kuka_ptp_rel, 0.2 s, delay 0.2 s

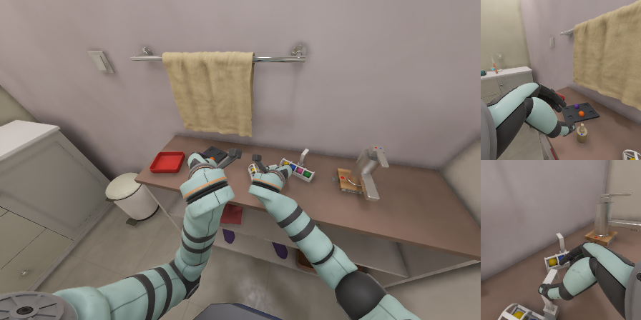R joints 51 -2 -38 86 5 -108 162, 600 31 71, 68 38 -63, 46 -89 -3, 34, tips 21 8 104, 13 71 105, 6 37 62. L joints 34 0 -17 140 8 -147 134, 466 211 195, 72 -6 -70, -23 -96 -16, 30, tips 12 -18 104, 18 -60 105, 3 -60 105. Torso joints 181. Base. Camera 179 24 521, 67 23 -70, 27 -96 -6

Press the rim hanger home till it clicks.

R: PTP_REL {A1 -0.10, A2 -0.02, A3 -0.02, A4 0.19, A5 -0.05, A6 -0.11, A7 0.00}
R: GRIP(33.5)
R: SET_thumb({thumb_x -1.0, thumb_y 0.1, thumb_z -0.5})
L: PTP_REL {A1 -0.06, A2 -0.04, A3 -0.08, A4 0.16, A5 -0.06, A6 -0.09, A7 -0.01}
L: GRIP(29.1)
